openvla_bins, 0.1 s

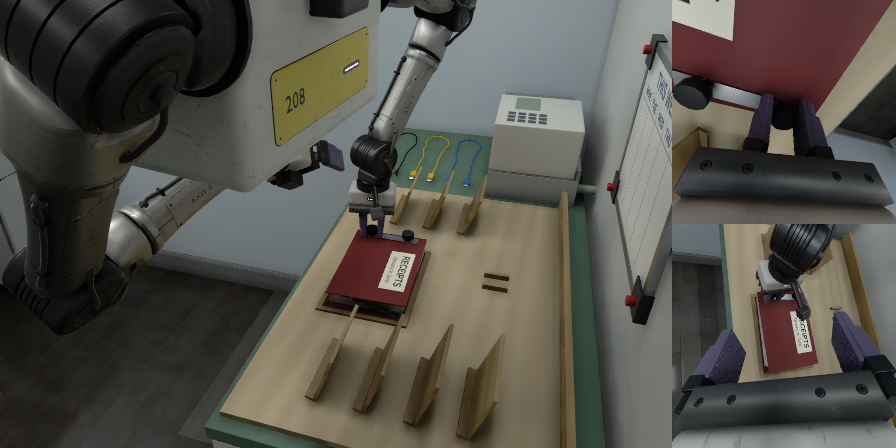R -40 -99 998, 56 13 82, 82 -25 -52, 94. L 79 9 1224, 2 86 52, -99 -7 15, 25. Base. Camera 721, -2 -85 -52

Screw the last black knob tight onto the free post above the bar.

128 128 128 128 128 128 255 128 128 128 129 155 145 43 128 128 128
